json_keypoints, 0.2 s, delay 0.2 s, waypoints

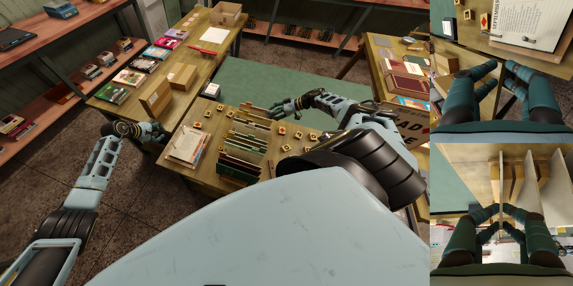R 422 -569 132, 53 47 -71, -63 78 5, 0, tips 19 -7 129, 19 7 130, -19 6 130, -19 -8 130. L 596 2 148, 27 -54 -80, -63 53 -57, 11, tips 19 13 131, 19 -14 131, -19 -14 131, -19 14 131. Base. Head -30 60. Camera 112 -36 738, 43 -25 -87, -50 -87 0
{"right": {"points": [358.8, -625.8, 216.5, 428.3, -576.8, 131.2, 415.8, -561.3, 132.2], "thumb": [18.6, -7.1, 129.4], "index": [18.6, 6.6, 130.4], "middle": [-18.6, 6.1, 130.4], "ring": [-18.6, -7.7, 130.3]}, "left": {"points": [563.2, 66.6, 244.0, 586.2, 9.9, 139.6, 605.7, -6.4, 157.3], "thumb": [18.6, 13.4, 131.1], "index": [18.6, -13.7, 130.8], "middle": [-18.6, -13.7, 130.8], "ring": [-18.6, 13.6, 130.9]}, "base": [0.0, 0.0, 0.000], "head": [-0.524, 1.047]}

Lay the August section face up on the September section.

{"right": {"points": [365.0, -620.8, 266.5, 435.2, -572.5, 181.4, 422.7, -556.9, 182.2], "thumb": [18.6, 19.2, 111.9], "index": [18.6, -33.1, 96.6], "middle": [-18.6, -33.9, 96.4], "ring": [-18.6, 32.0, 96.2]}, "left": {"points": [563.0, 67.4, 244.1, 586.1, 10.9, 139.6, 605.6, -5.8, 157.7], "thumb": [18.6, 13.6, 131.2], "index": [18.6, -13.8, 131.3], "middle": [-18.6, -13.9, 131.3], "ring": [-18.6, 13.7, 131.3]}, "base": [0.2, 0.3, 0.001], "head": [-0.516, 1.046]}
